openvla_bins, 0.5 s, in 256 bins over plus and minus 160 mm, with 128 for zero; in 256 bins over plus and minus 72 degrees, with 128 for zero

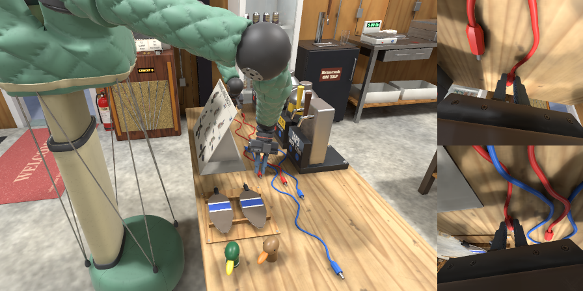R 163 100 1074, -13 99 10, 98 11 19, 15. L 75 -212 1607, -6 49 87, -99 9 -12, 15. Base. Camera 664, -2 -86 -51

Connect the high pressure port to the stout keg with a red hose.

130 54 143 129 118 114 0 124 60 140 128 138 133 0 128 128 128
